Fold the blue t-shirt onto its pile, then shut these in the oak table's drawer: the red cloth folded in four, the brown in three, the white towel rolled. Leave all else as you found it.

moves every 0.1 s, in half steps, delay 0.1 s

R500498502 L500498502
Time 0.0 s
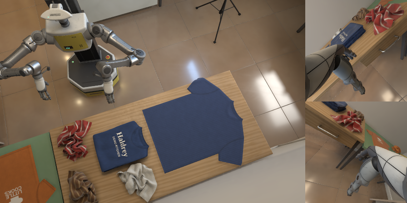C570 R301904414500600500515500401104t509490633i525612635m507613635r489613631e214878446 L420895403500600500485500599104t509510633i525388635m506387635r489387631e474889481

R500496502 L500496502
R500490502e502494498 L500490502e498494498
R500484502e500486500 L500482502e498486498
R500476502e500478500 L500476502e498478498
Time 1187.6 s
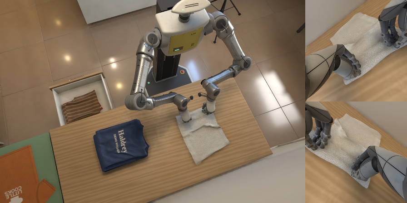C570 R564908364500596526540524412003t517540634i525558636m506561635r489558632e477810360 L600908376484597520476477594002t517461634i525443636m507442635r489444632e666863453

R503494494523500509500t501504500i500495499m500496500r500495500 L503494494525500509500t501497501i500505499m500505500
R503496494523500509500t501504500i500496499m500496500r500496500 L502496496523500509500t501497500i500504499m500505500
R503494492521500507500t501504500m500496500 L503496494521500507500t501496500m500504500
R503494492521500507500t501505500m500496500 L503494492521500507500t501494500
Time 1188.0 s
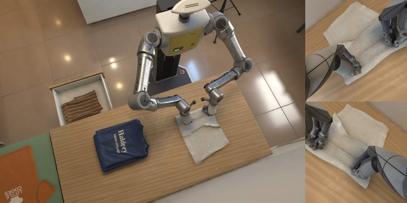C570 R564908363494590543538542418000t517543635i526554635m506557635r489552632e482802358 L600908376477590537478458588000t517459635i525447635m507447636r489449632e666860447

R501496492521500509500t501506500m500496500 L503494492521500507500
R501496492521500509500t501507499m500496500 L505496493521500509500t501493499
R501494492521500509500t501507498i498497499m500499499 L505496493521500509500t501494498i499504499m500502499
R503496494519500508500t500502499i499500500m500501500r500504500e539486497 L505496495519500506500t501497499i499499500m500498499r500496500
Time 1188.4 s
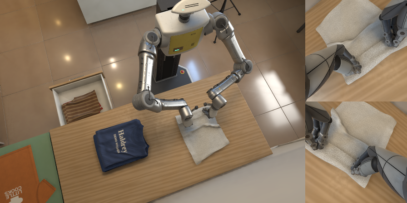C570 R565907361490581558535557426000t517545636i526555636m506553636r489552632e489796357 L601907374472581552482443580000t517457636i526447636m507448636r489449632e664857441

R502496496511500505500 L502496496512500503500
hold
hold
Lt501496499
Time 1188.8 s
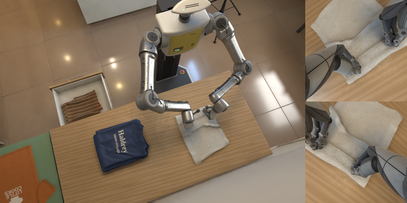C570 R565906361487576564533564431000t517544635i525556636m506555636r489555632e493794357 L601906374470576558483436575000t517457636i525447635m507446635r489445632e662855438

hold
L500498502
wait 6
Lt501497499i501498500
hold
hold
hold
R498494498488500497500 L502494498490500497500i500498500
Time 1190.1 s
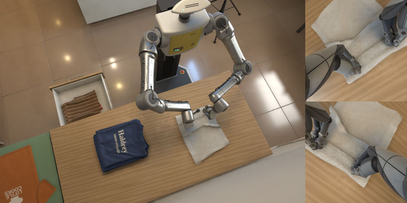C570 R565906361487576563533564430000t517544635i525556636m506555636r489555632e493794357 L601906374470576558483436575000t517457635i525447635m507446635r489445632e663855438

R499490492479500493500t500501499i499500499m500502499r500501500 L507490493479500493500t500499499i501494501m500498500r500498500
R499486492475500491500t499496499i500506500m500507500r500506500 L507488493473500491500t500503499i500497499m500493500r500494500
R499488492475500489500t499491499i500506499m500507499r500508499 L507488495473500491500t499508499i500492500m500489500r500492499
R497490492475500489500t499491500i501511501m500510500r500508500 L507488493475500491500t499508499i501489500m500490500r500492499
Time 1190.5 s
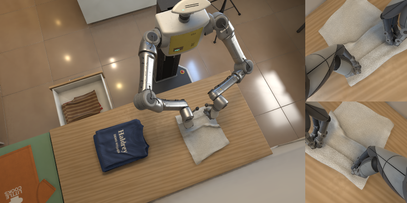C570 R565905358490584553536553423000t517544635i525557636m506557635r489557631e490793357 L603905372474584547480448583000t517458635i525445636m507443635r489443632e665856441

R499492492475500491500t500499500i500501500m500501500r500501500 L505492493475500491500t500499500i500495500m500501500r500499500
R501498494473500491500t500499500i500501500m500502501r500501500 L503500494475500491500t500499500i500497500m500501500r500499500
R500506498473500491500t500497500i499502499m500503500r500504500e477538505 L504504497473500491500t500502500i499497500m500498500r500496500e508510521
R500508500473500491500 L502506498473500491500i500495500m500495500r500495500
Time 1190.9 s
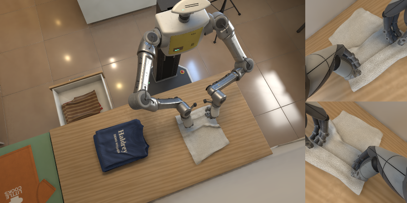C570 R565904355496594535539534414008t516538634i525563636m506563635r489563631e482798358 L604904369481593530477466591007t517462634i525438635m507438635r489437631e666858445

R500510498475500491500 L502508500473500491500
R500510498475500489500 L500510500473500491500
R500510500475500489500 L500510498477500493500
R500510500485500494500 L498510500486500496500
